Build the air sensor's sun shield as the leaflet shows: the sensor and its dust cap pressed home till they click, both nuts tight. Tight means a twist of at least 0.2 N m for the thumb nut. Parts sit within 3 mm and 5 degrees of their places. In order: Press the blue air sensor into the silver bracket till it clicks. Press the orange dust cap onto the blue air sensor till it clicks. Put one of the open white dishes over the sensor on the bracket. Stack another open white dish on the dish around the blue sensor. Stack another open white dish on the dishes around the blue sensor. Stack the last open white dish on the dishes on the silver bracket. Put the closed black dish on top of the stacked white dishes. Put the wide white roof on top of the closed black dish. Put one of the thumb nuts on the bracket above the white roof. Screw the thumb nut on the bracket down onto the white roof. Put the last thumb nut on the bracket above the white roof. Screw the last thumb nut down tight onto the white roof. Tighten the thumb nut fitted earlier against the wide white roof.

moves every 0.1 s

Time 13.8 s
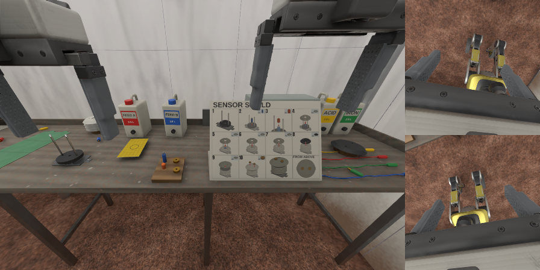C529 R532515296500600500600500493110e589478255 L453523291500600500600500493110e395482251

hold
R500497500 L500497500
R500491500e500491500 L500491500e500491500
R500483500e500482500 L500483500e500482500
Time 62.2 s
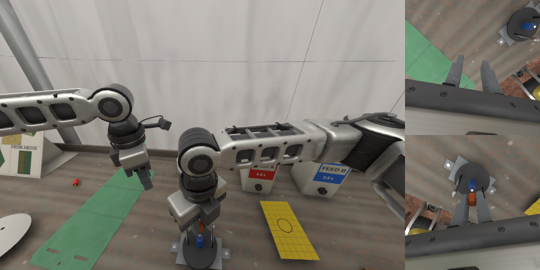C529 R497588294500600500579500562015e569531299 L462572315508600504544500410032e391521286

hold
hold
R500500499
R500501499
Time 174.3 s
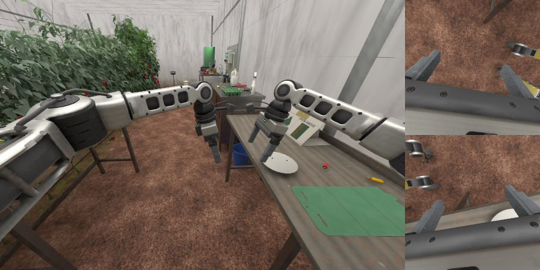C529 R548574353473596499498500600110e593536288 L512574352528596500502500400110e440525307

R502498497 L502499498 B509500491
B520499473
B536499458
R501503503 L501503503 B548498446
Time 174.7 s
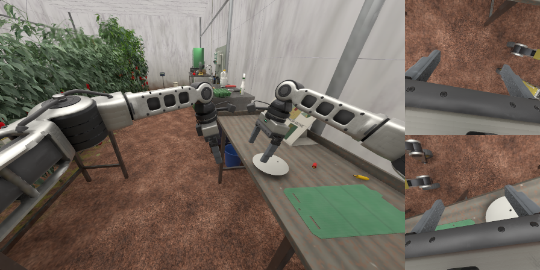C529 R549573353473596500498500600110e592536289 L513574352528596501502500400110e439525304

L501501501 B556497437
B560496431
R501501500 L502500500 B560496431
B556497436
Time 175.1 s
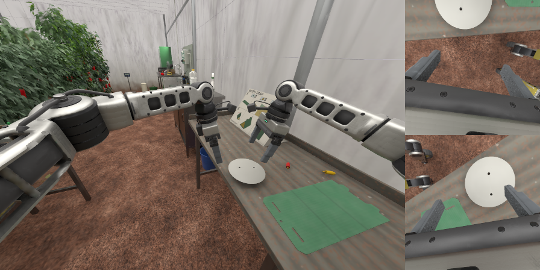C529 R549574353473596500498500600110e592536288 L513574352527596500502500400110e439525303

B548498446
L499499499 B536498458
B522499473
R499498499
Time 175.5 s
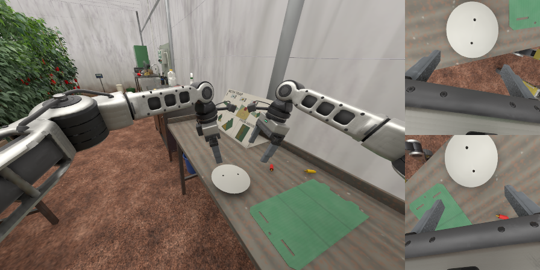C529 R549574353473596499498500600110e593536289 L513574352527596500502500400110e440525307

R498498499 L498498498
R498498499500500500500
R500500500
hold
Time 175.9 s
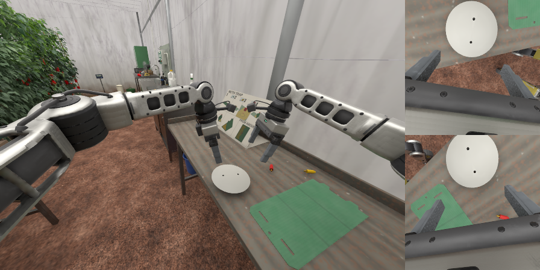C529 R548574353473596499498500600110e593536289 L513574352527596500502500400110e440525308

hold
L499500500
hold
hold
hold
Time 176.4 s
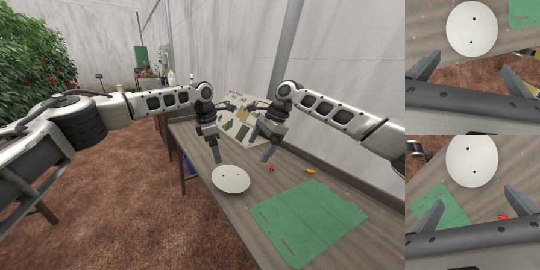C529 R548574353473596499498500600110e593536289 L512574352527596500502500400110e440525308

R499511501 L499511500
R499523501 L499523501
R498534502 L498534502
R498540503 L497539503
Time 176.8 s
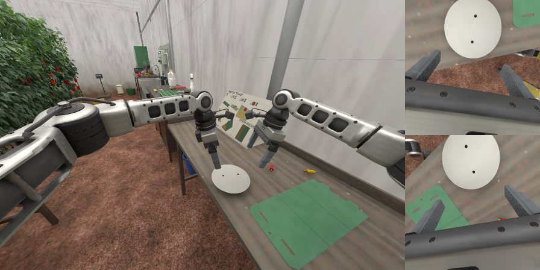C529 R548582353473596499498500600110e594540289 L512582353527596500502500400110e440530308

R497542503 L497541502
R497539502500499500500 L497538502500499500500e500517501
R498530501 L498530502e501510500
R499521501e499506499 L499520501e501509500
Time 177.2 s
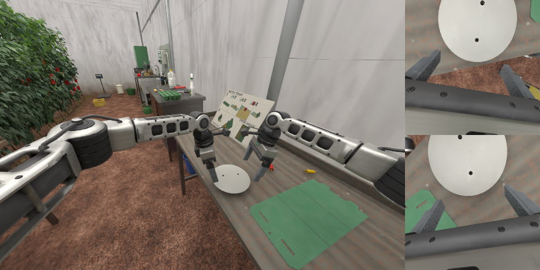C529 R547598354473596499497500600110e592548289 L511598353527596500503500400110e440537309

R500510501 L499510500
hold
R500500500 L500500500
hold
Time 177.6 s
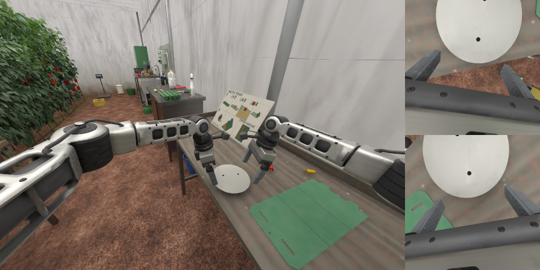C529 R547601355473596499497500600110e592548289 L511601354527596501503500400110e439539309

R500501500500500500481 L500501500500500500481
R501507500 L498506500
R503514500 L496513500
R504517500 L496517500
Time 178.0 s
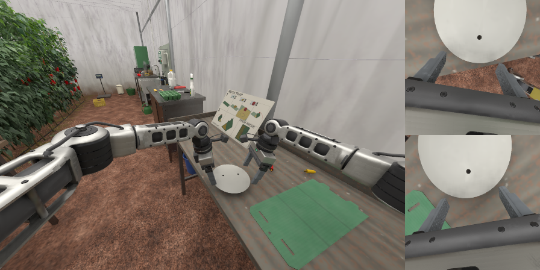C529 R548605355473596499497500600091e592550289 L510605354527596500503500400091e439540309

R502516500 L498517500
R500514499 L500515500
R498512500 L503512499
R495507500 L506507500
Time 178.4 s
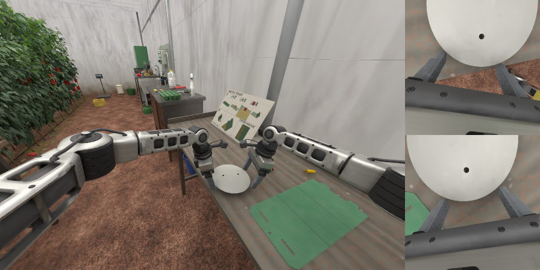C529 R547610354473596499497500600091e591553289 L510610353527596500502500400091e440544308

R493503499 L507502501
R495500500 L505500500
R496500500
hold
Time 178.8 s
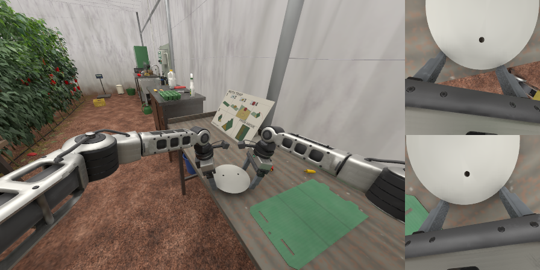C529 R546611354473596499497500600091e591553289 L511611354527596501503500400091e441544308

R497500500500500501492 L503499500500500499492
hold
R495499499 L505499499
L505499499
R495499499
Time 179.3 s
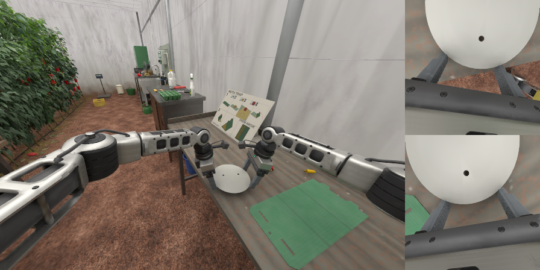C529 R547611355473596499498500600085e591553289 L511611354526596500502500400085e441544308

hold
hold
R495487499 L505487499
R495474498 L504474499e497485501
R492462494500500501500 L502461494e491476501
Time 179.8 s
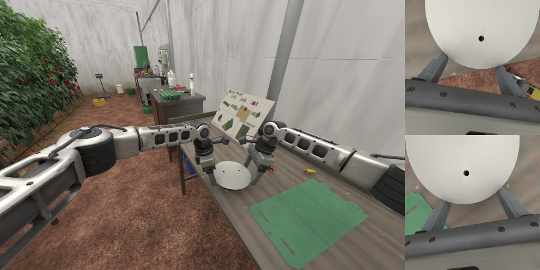C529 R547604354474596499498500600085e592551289 L510604353526596500502500400085e441541309

R489457487 L499456489500501499500
R485454481500501501500 L495454483
R483455477e511480495 L493455479500502498500
R482456475500501502500 L493455477500502498500
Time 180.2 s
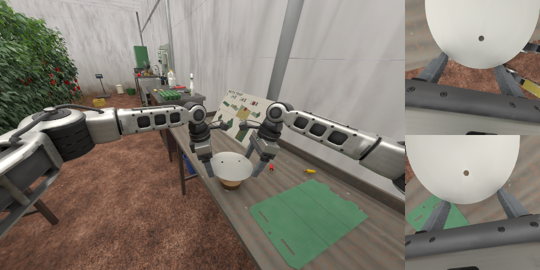C529 R543586346474597500500500600085e596543287 L506586346526596500500500400084e432531308

R482457474500501502500 L493456476500502499500
R483459475 L493458476500502499500e483477493
R484461477500500502500 L494461478e484479492
R486469481500501502500 L496469482499502498500e489485494
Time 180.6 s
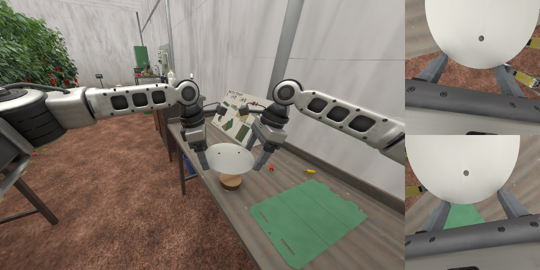C529 R538569337474597501502499600085e599537285 L502569337526597500498501400084e424522305

R488478486 L499478487
R491488493 L502488493
hold
hold
hold
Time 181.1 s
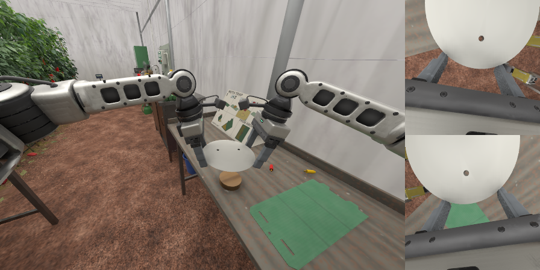C529 R537566334474597501503500600085e600534285 L500565335526597499497500400084e422519304

hold
B500500498
B499500495
B499500492
B499500489
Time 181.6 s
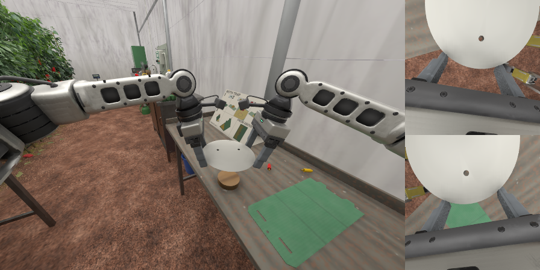C529 R537566334474597501503500600085e599534286 L500565335526597499497500400084e421520303

B499500487
B498500486
B498500485
B498500484
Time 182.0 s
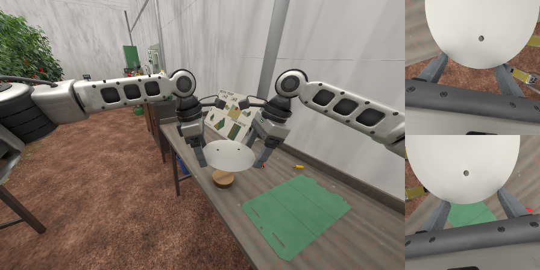C529 R537566334474597501503500600085e599534286 L500565335526597499497500400084e421520303

B499500483
B499500483
B498500484
B498500485
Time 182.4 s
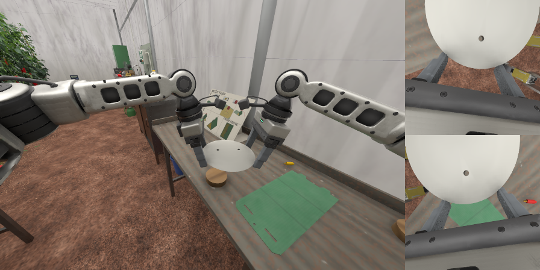C529 R537566334474596501503500600085e599534286 L500565335526597499497500400084e421519303

B498500486
B499500487
B499500489
B499500492
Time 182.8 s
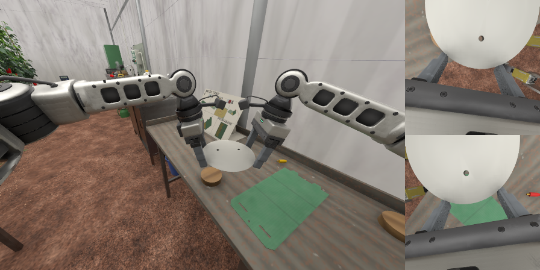C529 R537566334474596501503500600085e599534285 L500565335526597499497500400084e421519303

B499500495
hold
B500500498
B500500497
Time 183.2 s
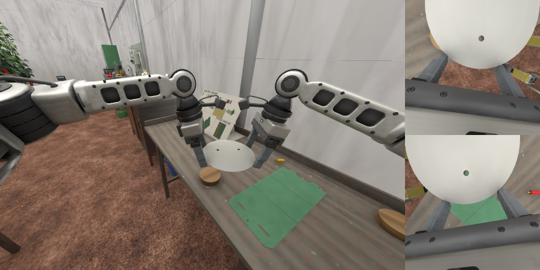C529 R537566334474597501503500600085e600534285 L500565335526597499497500400084e422519303

B500500495
B499500492
B499500489
B499500487
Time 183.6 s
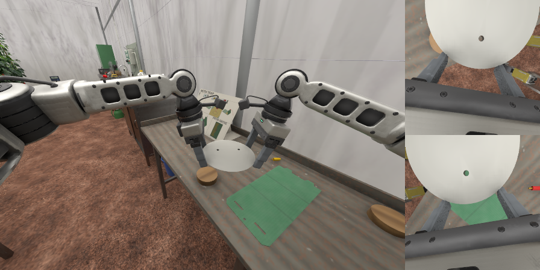C529 R537566334474597501503500600085e599534286 L500565335526597499497500400084e421520303

B499500486
B498500485
B498500484
B498500483
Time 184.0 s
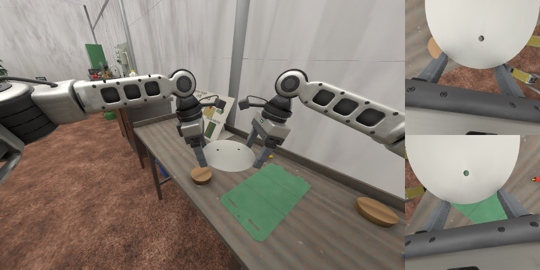C529 R537566334474597501503500600085e599534286 L500565335526597499497500400084e421520303

B498500483
B498500484
B499500485
B499500486
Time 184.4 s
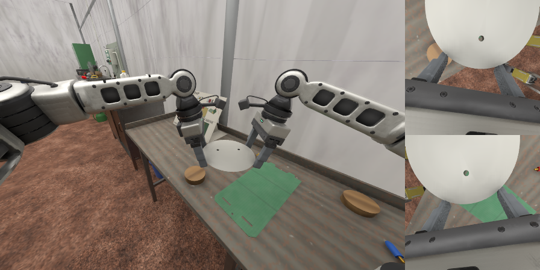C529 R537566334474597501503500600085e599534286 L500565335526597499497500400084e421520303

B499500488
B499500490
B499500492
B499500494
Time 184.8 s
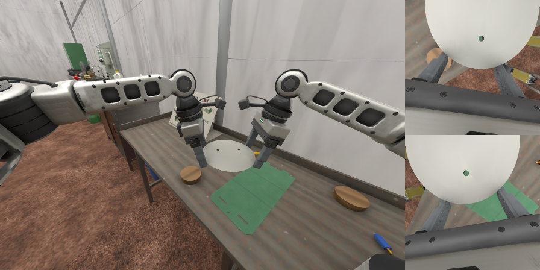C529 R537566334474596501503500600085e599534285 L500565335526597499497500400084e422519303

hold
B500500499
B500500498
B500500494
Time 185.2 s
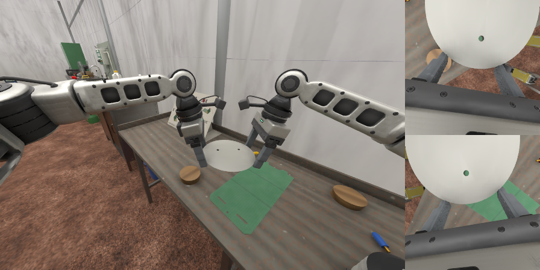C529 R537566334474597501503500600085e600534285 L500565335526597499497500400084e422519303

B499500491
B499500489
B498500488
B498500486
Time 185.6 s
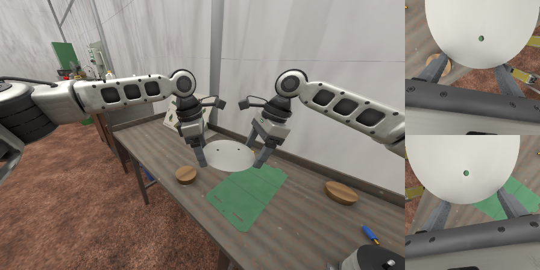C529 R537566334474597501503500600085e599534286 L500565335526597499497500400084e421519303

B498500484
B499500483
B499500483
B498500483
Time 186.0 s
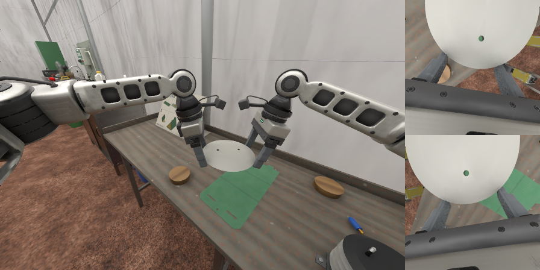C529 R537566334474597501503500600085e599534286 L500565335526597499497500400084e421519303

B498500484
B498500485
B499500486
B499500488
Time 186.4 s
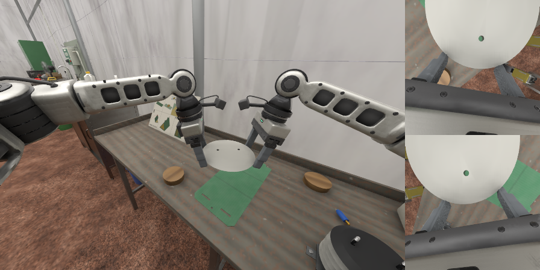C529 R537566334474596501503500600085e599534286 L500565335526597499497500400084e421519303

B499500490
B499500493
B500500495
hold
